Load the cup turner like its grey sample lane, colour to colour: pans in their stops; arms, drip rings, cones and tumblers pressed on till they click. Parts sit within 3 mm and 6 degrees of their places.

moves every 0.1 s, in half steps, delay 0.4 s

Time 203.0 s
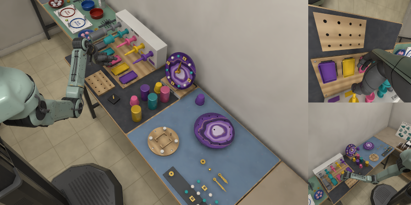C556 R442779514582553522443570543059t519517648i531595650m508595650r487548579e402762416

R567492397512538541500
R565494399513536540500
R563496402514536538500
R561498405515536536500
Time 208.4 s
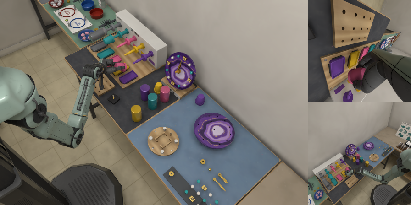C556 R449777511581527552442551564038t519527648i532584650m508585650r487552567e401774388

R463506552507480468500
R483506542505484476500t504539486i496478493
R504506531502490487500
R519504522501496496500
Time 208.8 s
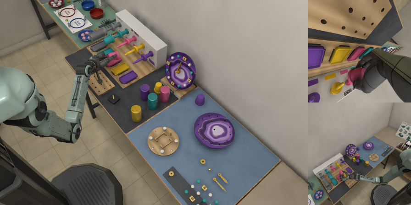C556 R437776529574496567451566558038t519527648i532584650m508584650r487552567e398773392

R517500510t505541485i497476493m500479492
R509502502t505543484
hold
hold
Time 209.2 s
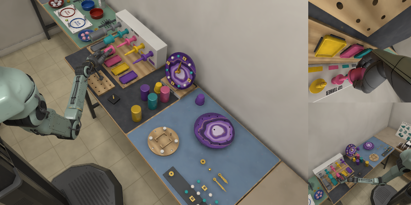C556 R434776538566482573457571556038t519527648i531584650m508584650r487552567e398771396

hold
R508498506499500502500t505542485
R513498512498502503500
R516500515498502503500
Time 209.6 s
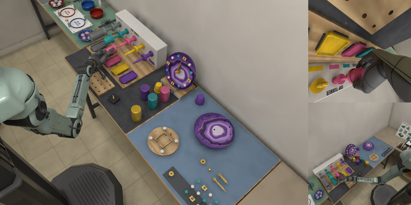C556 R435777538565482574457571556038t519527648i532584650m509584650r487552567e399771397

R521502516
R527500518t505541486
R529498522
R524498521
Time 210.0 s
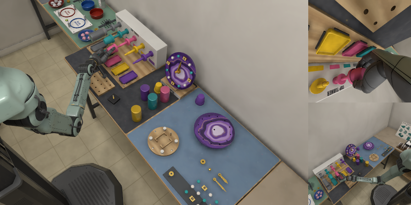C556 R438777541566484573456571555038t519527648i532584650m509584650r487552567e400770399

R522498517
R524496518t505542485
R528496523t505544483i497476492m498478492
R529496522t505546482i496475492m498477491
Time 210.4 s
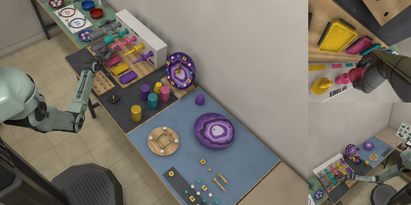C556 R443777545566485573456571555038t519527649i532584650m509584649r487552567e402768404

Rt506549480i496474492m499477491
R526494519t507551479m499477491
Ri497474492
R524494518
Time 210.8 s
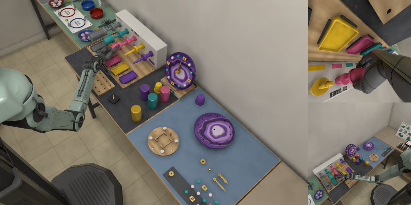C556 R443777545566485574455571555037t519526648i532582649m508583649r487552567e402768405

R514496511
R506496502
R500496500
R498498496
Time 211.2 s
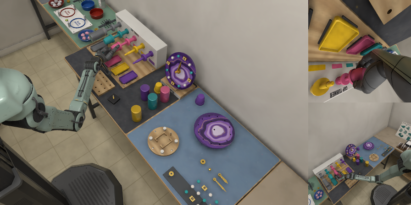C556 R443777545566485574455571554037t518527648i531583650m507583648r487552567e402768405

Rt507549480
R500498497t506547481i497475492m501478492
R498498496t506546482i497476492
Rt505544483i497477493m500479492
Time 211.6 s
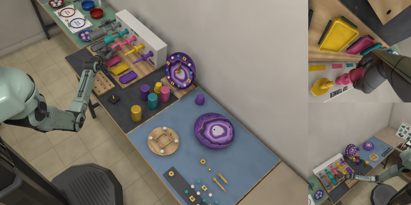C556 R443777545566485574455571554037t518527648i531583650m506583649r487552567e402768404

R498498496t503534489i497482495m499484494
Rt501512498i499494499m500494499
R498498496t499500500i500501500m501500500
R501498496t500499500m500501500
Ri500501500
Rm500500499
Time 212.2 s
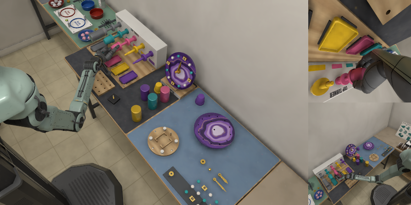C556 R443777545566485574455571554038t519526649i532583650m508584649r487552567e402768404

Rt500498500i500502500m500502500
Rt500493500i499506500m500506500r500498503
Rt500492499i499510499m500511500r500497507
R498500499t500494500m500510500r500497508
